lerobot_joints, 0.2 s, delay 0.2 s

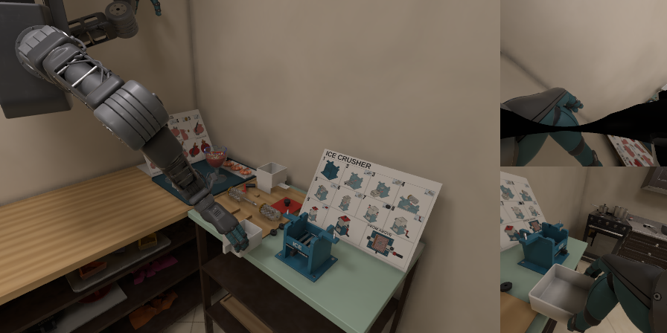R joints 36 76 -93 107 10 -67 165, 364 -497 967, 33 3 -94, 9 -100 0, 78, tips 15 1 125, 21 94 125, 4 95 125, -12 88 122. L joints 104 -20 53 87 -64 -115 -54, 532 393 1635, 0 0 -100, -100 0 0, 96, tips 15 12 123, 21 -106 124, 4 -106 125, -13 -107 122. Torso joints 707. Base. Camera -60 -1094 1551, 57 70 -42, 78 -63 0
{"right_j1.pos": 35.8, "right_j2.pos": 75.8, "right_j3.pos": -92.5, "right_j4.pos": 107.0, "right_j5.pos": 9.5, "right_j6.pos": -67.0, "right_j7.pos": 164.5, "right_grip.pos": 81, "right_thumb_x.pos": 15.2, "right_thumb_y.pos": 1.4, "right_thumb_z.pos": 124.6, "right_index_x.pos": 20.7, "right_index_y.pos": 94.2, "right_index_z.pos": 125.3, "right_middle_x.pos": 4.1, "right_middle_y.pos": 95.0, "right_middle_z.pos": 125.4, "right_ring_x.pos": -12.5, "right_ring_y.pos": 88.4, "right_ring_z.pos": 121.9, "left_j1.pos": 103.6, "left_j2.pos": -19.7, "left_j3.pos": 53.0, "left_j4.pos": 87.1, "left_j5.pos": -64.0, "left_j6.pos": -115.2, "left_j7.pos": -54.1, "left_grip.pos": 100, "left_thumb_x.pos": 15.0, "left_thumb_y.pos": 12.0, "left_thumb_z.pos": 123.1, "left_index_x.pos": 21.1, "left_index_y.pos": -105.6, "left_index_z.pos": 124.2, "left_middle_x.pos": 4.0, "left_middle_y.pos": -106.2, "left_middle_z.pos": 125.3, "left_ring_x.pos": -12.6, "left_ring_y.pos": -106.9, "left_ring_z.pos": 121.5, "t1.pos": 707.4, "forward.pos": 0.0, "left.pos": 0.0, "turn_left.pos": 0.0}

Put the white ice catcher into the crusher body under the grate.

{"right_j1.pos": 32.9, "right_j2.pos": 79.9, "right_j3.pos": -91.5, "right_j4.pos": 95.9, "right_j5.pos": 8.2, "right_j6.pos": -51.7, "right_j7.pos": 164.5, "right_grip.pos": 66, "right_thumb_x.pos": 16.1, "right_thumb_y.pos": 32.3, "right_thumb_z.pos": 123.0, "right_index_x.pos": 20.2, "right_index_y.pos": 74.2, "right_index_z.pos": 125.3, "right_middle_x.pos": 4.3, "right_middle_y.pos": 84.9, "right_middle_z.pos": 125.1, "right_ring_x.pos": -12.5, "right_ring_y.pos": 88.8, "right_ring_z.pos": 121.9, "left_j1.pos": 103.6, "left_j2.pos": -19.7, "left_j3.pos": 53.0, "left_j4.pos": 87.0, "left_j5.pos": -64.0, "left_j6.pos": -115.2, "left_j7.pos": -54.1, "left_grip.pos": 100, "left_thumb_x.pos": 15.0, "left_thumb_y.pos": 12.0, "left_thumb_z.pos": 123.1, "left_index_x.pos": 21.1, "left_index_y.pos": -105.6, "left_index_z.pos": 124.2, "left_middle_x.pos": 4.0, "left_middle_y.pos": -106.2, "left_middle_z.pos": 125.3, "left_ring_x.pos": -12.6, "left_ring_y.pos": -106.9, "left_ring_z.pos": 121.5, "t1.pos": 707.4, "forward.pos": -0.1, "left.pos": 0.0, "turn_left.pos": 0.0}
